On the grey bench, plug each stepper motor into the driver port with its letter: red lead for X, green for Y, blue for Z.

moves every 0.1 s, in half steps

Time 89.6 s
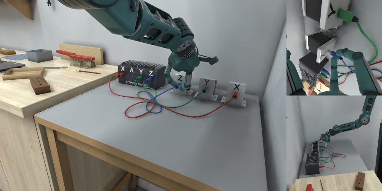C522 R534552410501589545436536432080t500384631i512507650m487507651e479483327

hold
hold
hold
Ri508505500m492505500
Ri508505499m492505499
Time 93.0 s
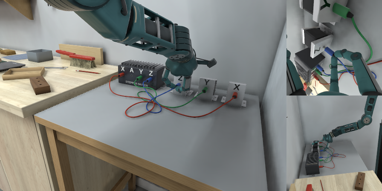C522 R531553406502586550443542430074t500384631i508505648m491505649e477484323

R511496520500500500500
R514496524
R517496527
R516494526
R515494522
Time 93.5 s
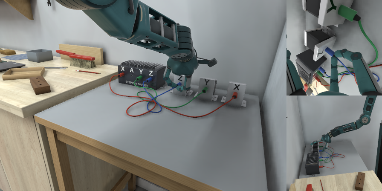C522 R532553409501587550443541429075t500384631i509505649m491505649e479483326

R512494518
R510494515
R505496506
R499498496
R498498494
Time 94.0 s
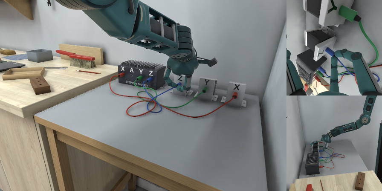C522 R532553409501586550443542429074t500384631i509505649m491505649e479483325

hold
hold
hold
hold
Ri508505499m492505499
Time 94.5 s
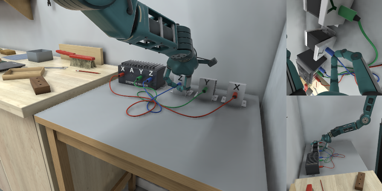C522 R532553409502586550443542430074t500384631i509505649m491505649e478483325

hold
hold
Ri510506500m490506500
Ri506503503m495503503
Ri502501504m498501504
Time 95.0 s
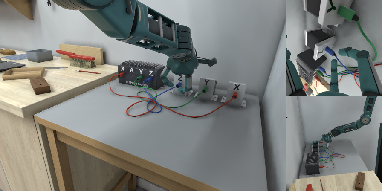C522 R532552408502586551443542430092t500384631i520512648m480512648e478483325

Ri498499503m502499503
Ri498499502m502499502
hold
hold
hold
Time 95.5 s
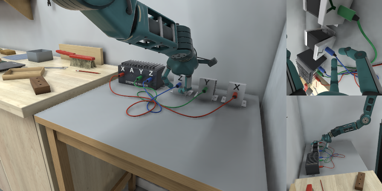C522 R532552408502586550443542430090t500384631i519511652m481511652e478483325

R497484487t500512509i517510502m482510502
R493466472t500539520i535520500m465520500
R475450459t500548519i535520500m465520500
R457440450
R453436445
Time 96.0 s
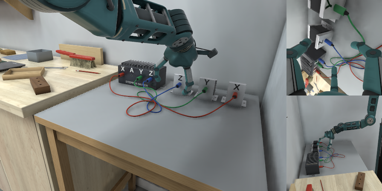C522 R527543401502586550443542430112t500430652i553531653m447531653e469484315

R459434446t500505500
R466440451
R472450458
R483470475
hold
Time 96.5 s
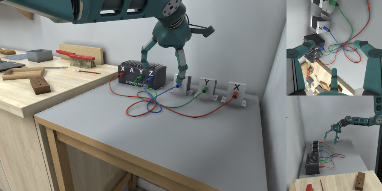C522 R519529389502586550443542430114t500435652i556533653m444532653e457483305

R501498502
R501500502
hold
hold
hold
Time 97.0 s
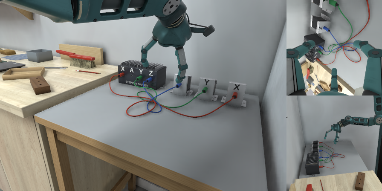C522 R519529389502586550443542430114t500435652i556533653m444532653e457483305

hold
hold
hold
hold
hold
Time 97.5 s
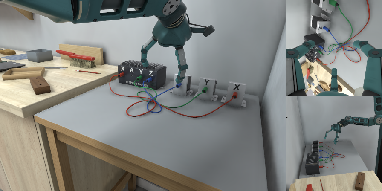C522 R519529389502586550443542430114t500435652i556533653m444532653e457483305

hold
hold
hold
hold
hold
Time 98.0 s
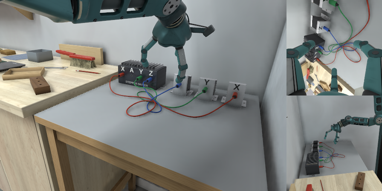C522 R519529389502586550443542430114t500435652i556533653m444532653e457483305

done
